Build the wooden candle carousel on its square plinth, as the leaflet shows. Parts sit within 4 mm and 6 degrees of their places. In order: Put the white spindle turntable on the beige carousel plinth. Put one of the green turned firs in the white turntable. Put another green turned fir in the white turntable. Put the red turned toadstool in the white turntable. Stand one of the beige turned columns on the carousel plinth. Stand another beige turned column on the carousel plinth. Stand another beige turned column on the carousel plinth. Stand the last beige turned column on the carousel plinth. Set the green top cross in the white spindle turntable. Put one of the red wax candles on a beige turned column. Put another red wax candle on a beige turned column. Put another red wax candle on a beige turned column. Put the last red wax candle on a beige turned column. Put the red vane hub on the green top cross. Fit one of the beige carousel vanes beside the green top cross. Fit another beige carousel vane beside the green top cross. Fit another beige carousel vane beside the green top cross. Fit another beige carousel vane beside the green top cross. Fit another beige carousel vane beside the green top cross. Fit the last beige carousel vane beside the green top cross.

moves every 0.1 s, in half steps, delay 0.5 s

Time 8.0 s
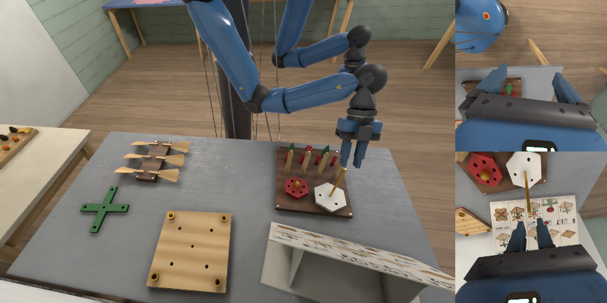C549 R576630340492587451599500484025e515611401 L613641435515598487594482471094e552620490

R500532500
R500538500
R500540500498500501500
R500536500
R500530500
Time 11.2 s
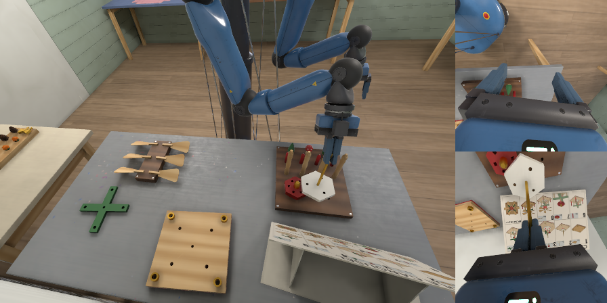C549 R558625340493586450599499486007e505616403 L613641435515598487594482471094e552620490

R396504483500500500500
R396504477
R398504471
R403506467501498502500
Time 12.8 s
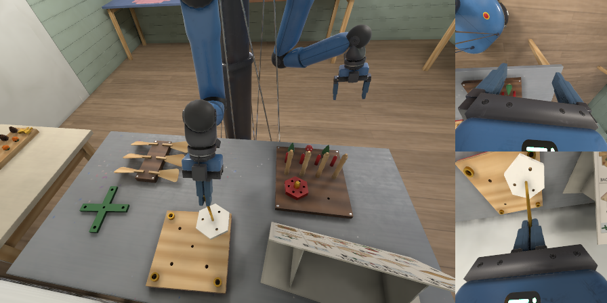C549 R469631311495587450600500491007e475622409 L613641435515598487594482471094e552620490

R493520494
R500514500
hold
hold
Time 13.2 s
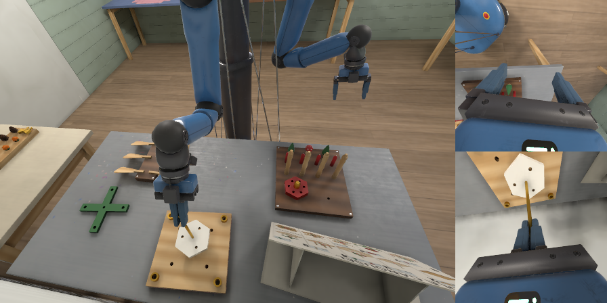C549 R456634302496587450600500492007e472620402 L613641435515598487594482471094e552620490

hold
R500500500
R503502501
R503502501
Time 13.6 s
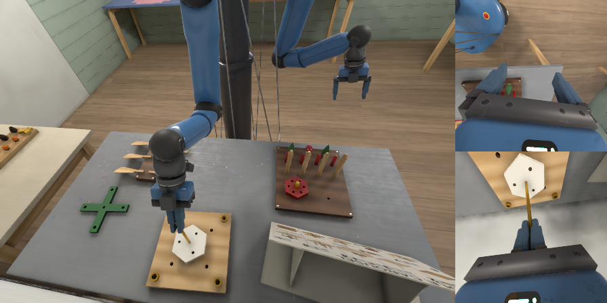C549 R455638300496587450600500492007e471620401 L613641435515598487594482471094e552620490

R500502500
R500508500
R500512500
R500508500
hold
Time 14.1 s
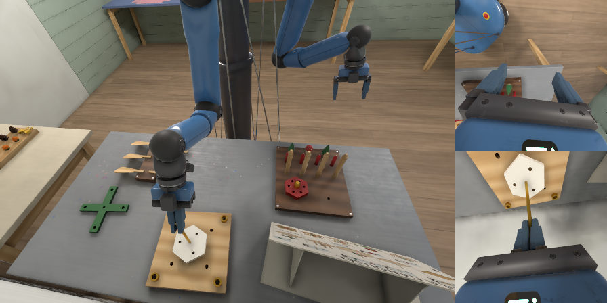C549 R455639301496587450600500492007e472620401 L613641435515598487594482471094e552620490

hold
hold
R501504502
R501510502
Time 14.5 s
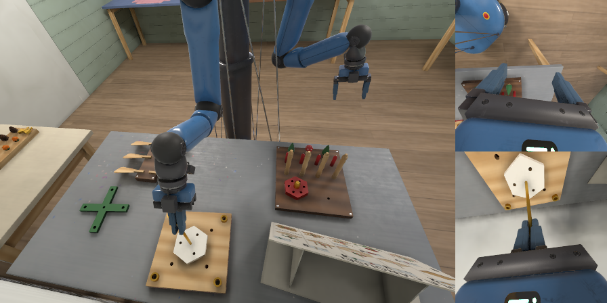C549 R455641300496587450600500492007e472620402 L613641435515598487594482471094e552620490

R500510500
R500508500
R500506500
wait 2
R501502502500500500510
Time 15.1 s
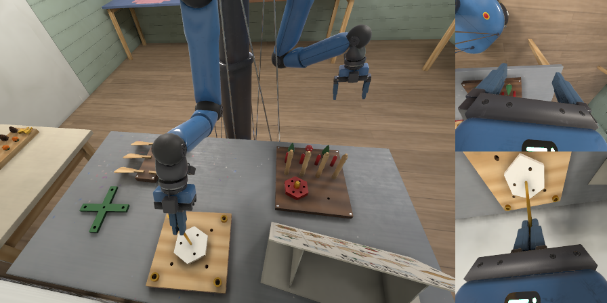C549 R455642300496587450600500492007e472621403 L613641435515598487594482471094e552620490

R500502500500500500508
R500502500
hold
hold
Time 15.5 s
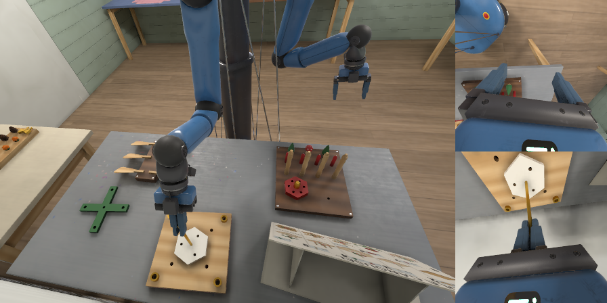C549 R455643300496587450600500492007e472621403 L613641435515598487594482471094e552620490

hold
hold
hold
R500484500
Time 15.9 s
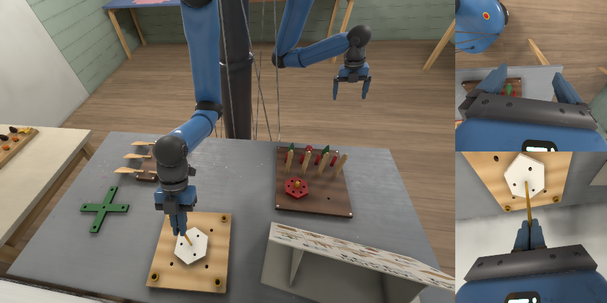C549 R455643300496586450600500492012e472621403 L613641435515598487594482471094e552620490

R501468502
R505454507500502500500
R513446517502506499500
R532454540504516500500
R553470564504526500529
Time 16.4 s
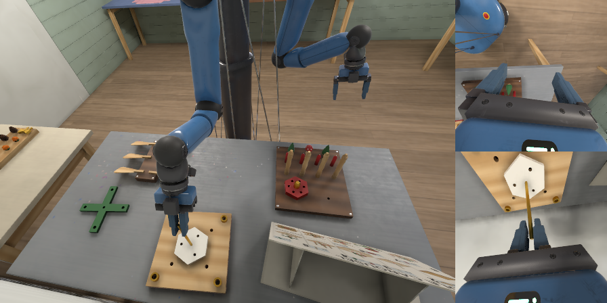C549 R455643300496587450600500492015e472621403 L613641435515598487594482471094e552620490

R565484578504528499500
R569492583504526499500
R571498583504524499500
R573502582504522499500
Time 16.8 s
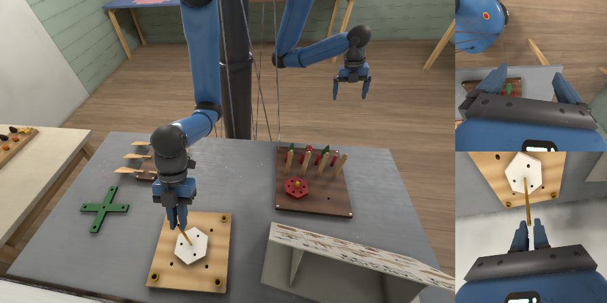C549 R456634302495587450599500489015e472620401 L613641435515598487594482471094e552620490

R574506579504520499500
R578508578503518497500
R584508572500516496500
R589508561499514496500
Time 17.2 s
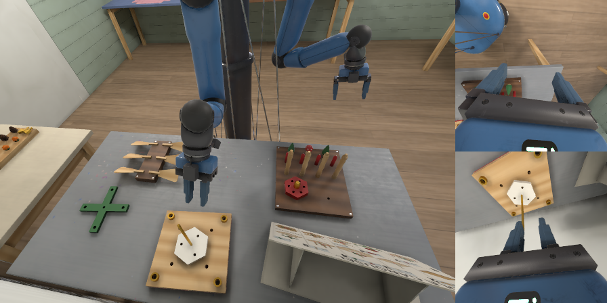C549 R471629320485588455595500468045e476622415 L613642435515598487594482471094e552620490

R596506548493512492500
R603504537488510490500
R605506532489506487500
R608510528492504484500
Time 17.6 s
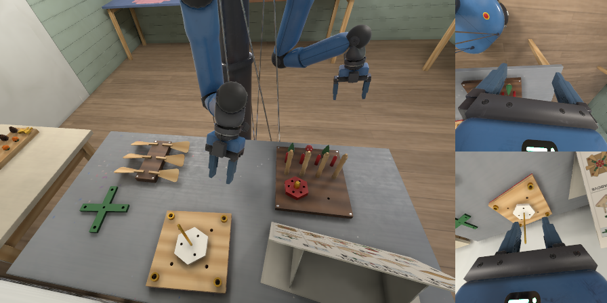C549 R485630336480589459590500456044e475622422 L613641435515598487594482471094e552620490

R609512530494506483500
R610514532496506482500
R608516533500506483500
R607518535502506482500
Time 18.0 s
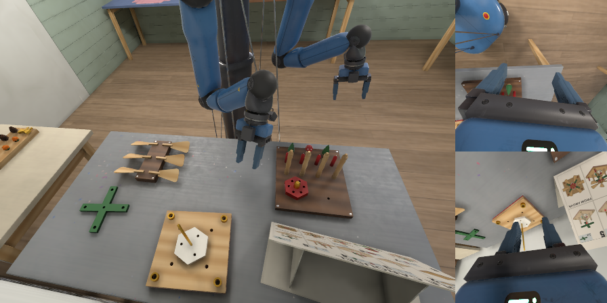C549 R506631347480587455585493448044e472622424 L613641435515598487594482471094e552620490

R604522541505508483500
R603524543508510486500
R599526544510512488500
R601530548513514489500
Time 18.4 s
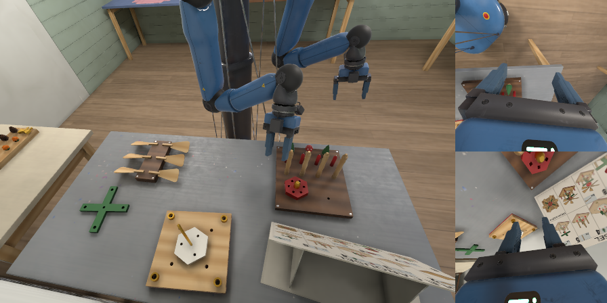C549 R529633354488587451581480444044e477622419 L613641435515598487594482471094e552620490

R598532551514516491500
R594534553516518492500
R588538555518522498500
R585540556520526501500
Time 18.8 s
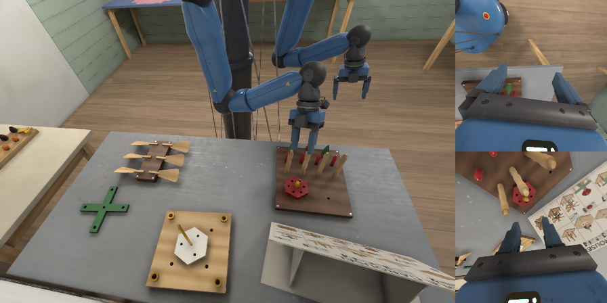C549 R551638363494589454574473438044e488621415 L613641435515598487594482471094e552620490

R571540555519530506500
R557540551516530509500
R536542546514530514500
R514544538513526517500
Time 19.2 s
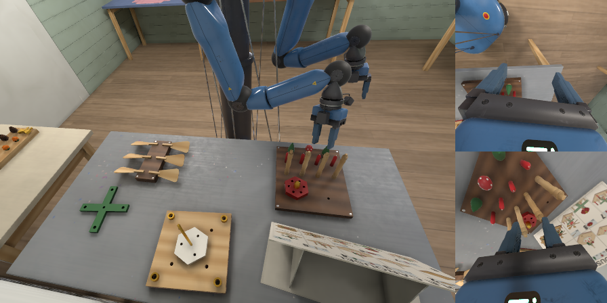C549 R574646376494594466562477425044e507616413 L613641435515598487594482471094e552620490

R492554524508516516500
R481560513505508513500
R485552506503502508500
R494536502
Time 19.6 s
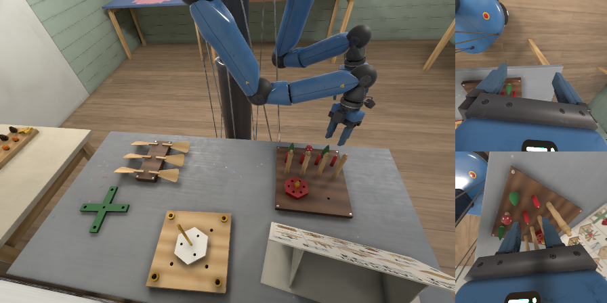C549 R587653386483596478547489413044e520611413 L613641435515598487594482471094e552620490

R498518501
R500506500
hold
hold
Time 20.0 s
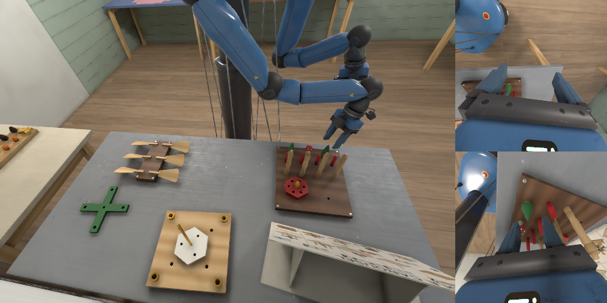C549 R587665392469594487535499406044e527606412 L613642435515598487594482471094e552620490

R500510500
R499522503
R499530503
R499534503
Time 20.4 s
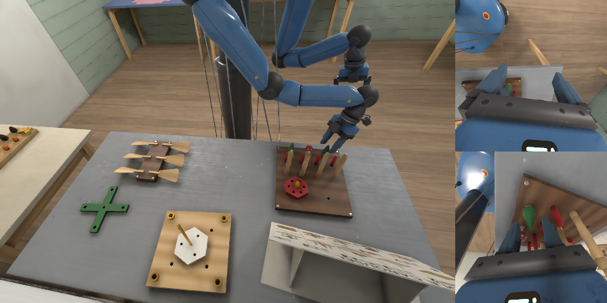C549 R586670392468594488536500407044e527606412 L613641435515598487594482471094e552620490

R498532501
R500526500
R500514500
hold
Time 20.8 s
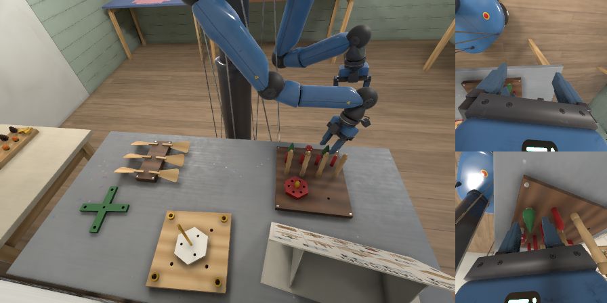C549 R586673392468594488536500407044e527606412 L613641435515598487594482471094e552620490

hold
R500500500500500500460
R500500500500500500460
R500498500500500500460
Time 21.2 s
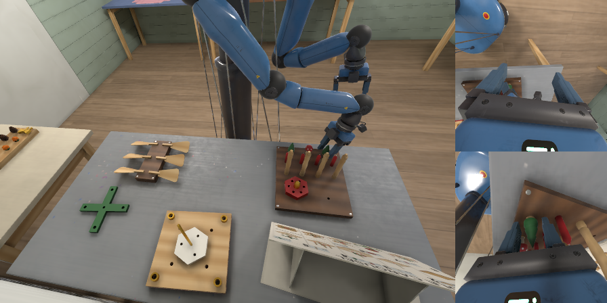C549 R586679393468594488536500407044e528605412 L613641435515598487594482471094e552620490

R500498500500500500462
hold
hold
hold
hold
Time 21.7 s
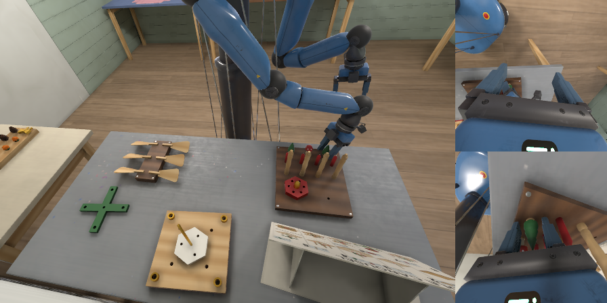C549 R586680393468594488536500407038e528605412 L613641435515598487594482471094e552620490

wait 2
R500488500
R500474500
R498460501
R500448500
R506432498499500498500
R514418497498500494500
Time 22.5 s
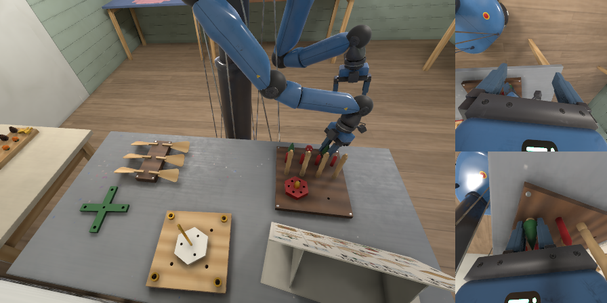C549 R586680393468594488536500407027e528605412 L613641435515598487594482471094e552620490

R535412491496496482500
R556412484492494473500
R561410482492494471500
R554410478492496471500
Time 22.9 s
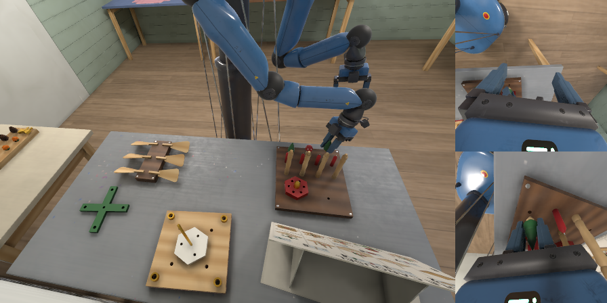C549 R586670393469594488536500407027e526607412 L613641435515598487594482471094e552620490

R518426461492504471500
R477448442490510474500
R441472432491514480500
R421486431493516486500
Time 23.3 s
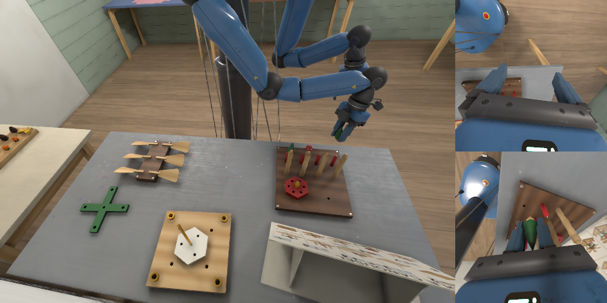C549 R595650390484597483538490408027e527606412 L613641435515598487594482471094e552620490

R413496432492514490500
R413500436492512495500
R410504439492512501500
R408504440492512503500
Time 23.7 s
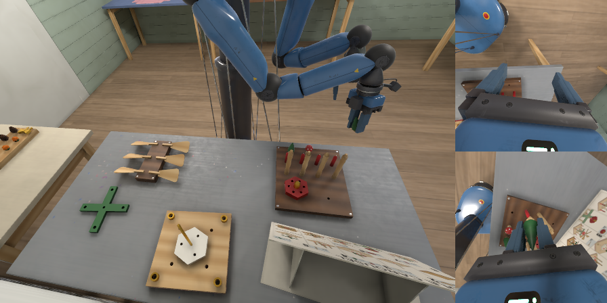C549 R598637383502598478533478408027e524608410 L614642435514598487594482471094e552620490

R405506443493510505500
R403508444494510507500
R403508446495510510500
R402508449496510512500
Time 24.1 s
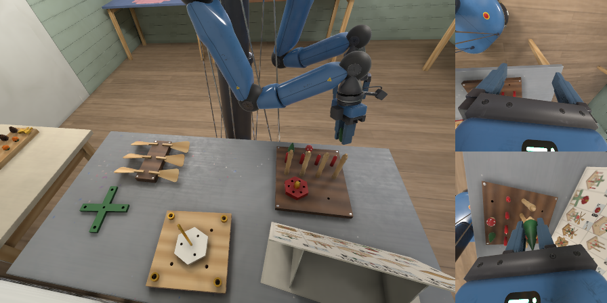C549 R578635366508595471520470407027e506616408 L613641435515598487594482471094e552620490

R401512451498512511500
R401512451500512511500
R400512454500512513500
R399514456503512514500
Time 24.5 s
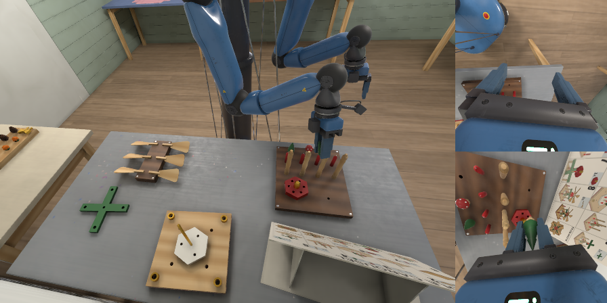C549 R560636355503594467514467407027e497619408 L613641435515598487594482471094e552620490

R399516456505512513500
R399516458507514512500
R400518460509514514500
R400520460511514513500
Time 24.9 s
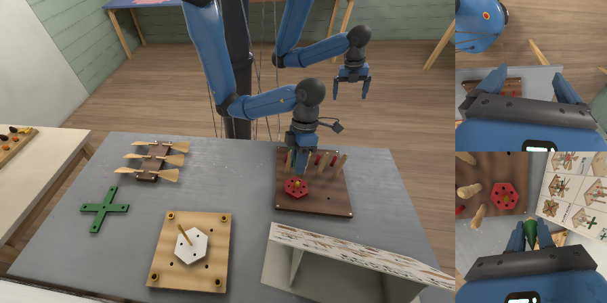C549 R538638343493594466509466406027e489621409 L613641435515598487594482471094e552620490

R402522459512516510500
R403524457512518509500
R405526456515518507500
R407530455517518506500
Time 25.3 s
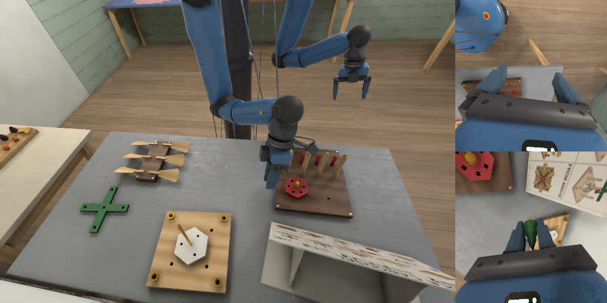C549 R516641333482594470503470405027e484621408 L613641435515598487594482471094e552620490

R409532455521522505500
R413534453522524502500
R421536448518522502500
R429538441513522501500
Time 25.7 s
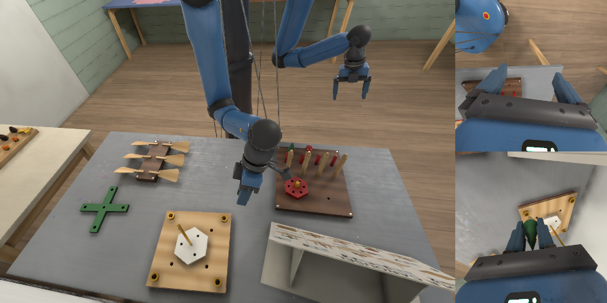C549 R494646324472594482493479403027e483620403 L613641435515598487594482471094e552620490

R439540437508520499500
R449540436502518499500
R462540448498514501500
R476540464498510501500
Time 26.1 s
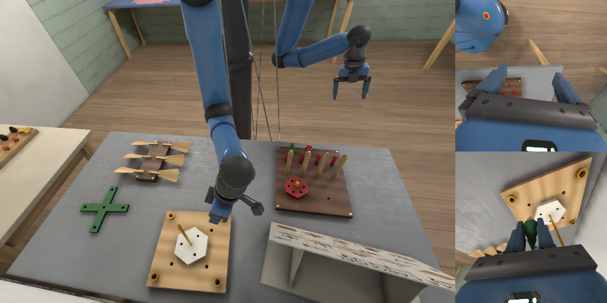C549 R474653314467595502477494403027e481617389 L613641435515598487594482471094e552620490

R489534483
R498526494
R502514499
hold
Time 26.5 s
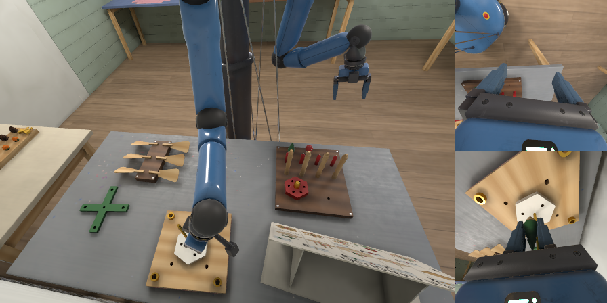C549 R461663301468594514463501407027e477609372 L613641435515598487594482471094e552620490

hold
hold
R500502500
R500506500
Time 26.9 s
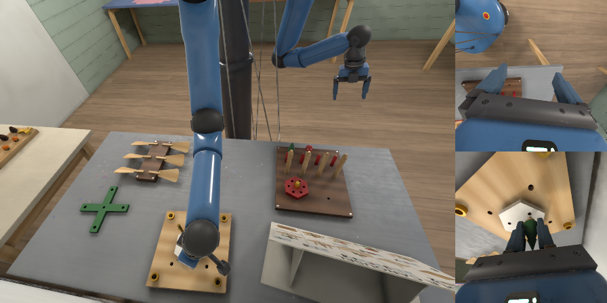C549 R457671296469594515459500409027e475605366 L613641435515598487594482471094e552620490

R500510500
R501512502
R501514502
R500514500
R500508500
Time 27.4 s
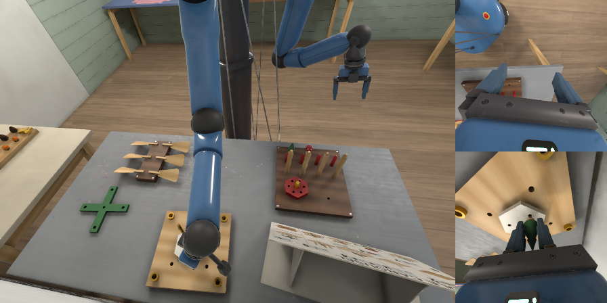C549 R457671296469594514459500409027e476605366 L613641435515598487594482471094e552620490

R500502500
hold
hold
R500502500500500500510
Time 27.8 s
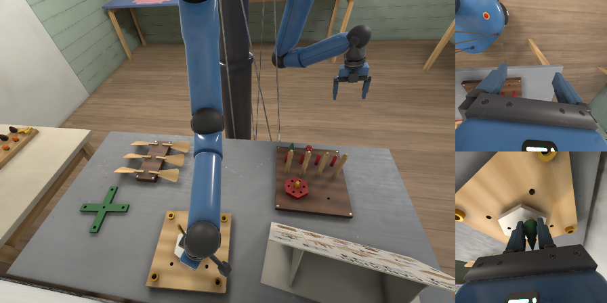C549 R457674296469594514459500409027e476604366 L613641435515598487594482471094e552620490

R500502500500500500508
hold
hold
hold
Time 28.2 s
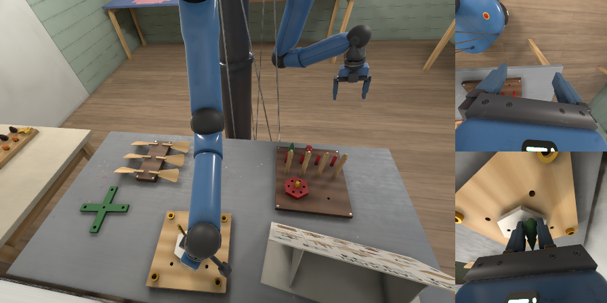C549 R457675296469594514459500409027e476604366 L613641435515598487594482471094e552620490

hold
hold
R500498500
hold
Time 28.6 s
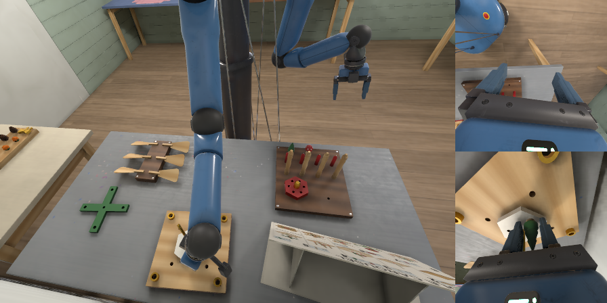C549 R457675296469594514459500409035e476604366 L613641435515598487594482471094e552620490

hold
R500486500
R500468500
R501450502
R501436502
R503422503500496500500
R508418504500488500510
R515440507501478502500
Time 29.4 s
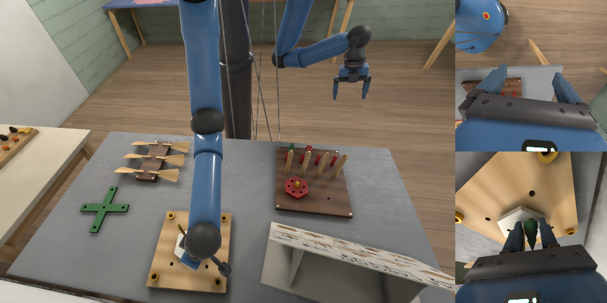C549 R457674296469594514459500409035e476604366 L613641435515598487594482471094e552620490

R522464513503468501500
R527480516503464501500
R528484513501462502500
R531486514501462502500
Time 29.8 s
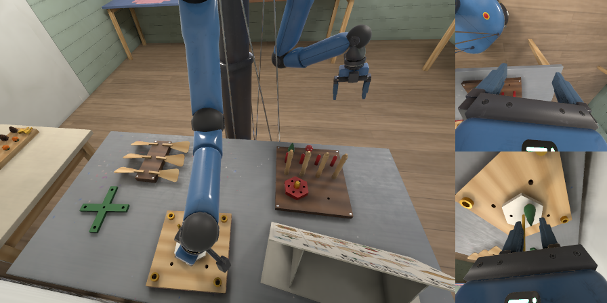C549 R458660296469594513460500408035e476606368 L613641435515598487594482471094e552620490

R534488517500462500500
R537488519500464500500
R539488520501464502500
R544488520501464502500
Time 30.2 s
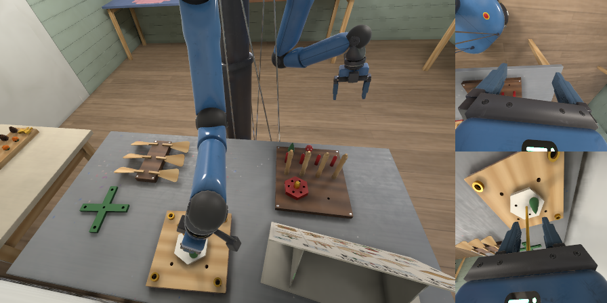C549 R462650298466594507481500402045e478609373 L613641435515598487594482471094e552620490

R545490524500464500500
R548490525500462500500
R548490527501462502500
R551490528501464502500
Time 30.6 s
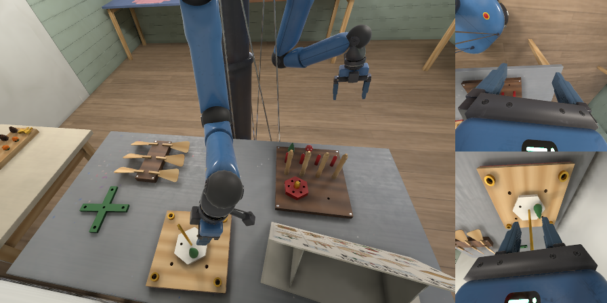C549 R470647302465594496510500400045e480613381 L613641435515598487594482471094e552620490

R552492532500464500500
R553492534500462500500
R553492534500462500500
R554494536500464500500
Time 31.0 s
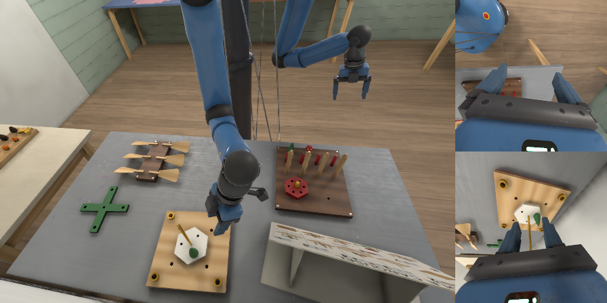C549 R480645307467593486538500407045e483616389 L613641435515598487594482471094e552620490

R555494539500464500500
R556494541500462500500
R556494541500462500500
R554496544500464500500
